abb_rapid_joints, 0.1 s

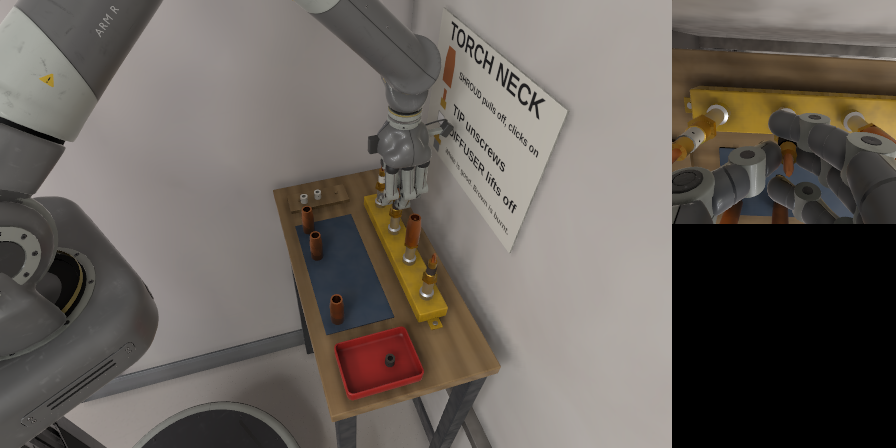R joints -13 52 -26 89 15 53 81, 666 -51 1001, -1 0 -100, -49 -87 0, 9, tips 0 -14 174, 30 -3 173, 0 18 178, -30 -3 173. Torso joints 937. Base. Camera 126 -442 1611, 47 50 -73, 71 -71 -3
MoveAbsJ [-13.2,52.4,-25.8,89.1,14.8,53.1,81.0], vmax, fine, tool0;
g_MoveTo 8.6;
Set_thumb [0.0,-13.7,174.4];
Set_index [30.3,-3.4,172.7];
Set_middle [0.0,18.3,178.4];
Set_ring [-30.3,-2.7,172.7];
Set_torso [937.1];
Set_base [0.0,0.0,0.0];

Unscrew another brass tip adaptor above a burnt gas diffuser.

MoveAbsJ [-8.2,50.7,-18.7,89.4,7.4,50.9,57.7], vmax, fine, tool0;
g_MoveTo 0.0;
Set_thumb [0.0,6.4,163.8];
Set_index [30.3,-3.9,172.7];
Set_middle [0.0,0.0,171.8];
Set_ring [-30.3,-3.3,172.7];
Set_base [-0.1,0.0,0.0];
